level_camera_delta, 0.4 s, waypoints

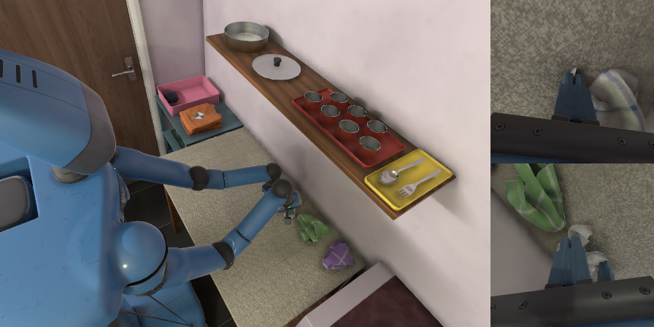R 266 1016 644, 33 93 18, -92 35 -14, 2. L 220 1131 794, 16 98 11, 83 -19 53, 2. Base. Camera 1147, 5 75 66, 100 -7 0

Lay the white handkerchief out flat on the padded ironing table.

R501501500500500500499 L477455500504500493499 B500500500
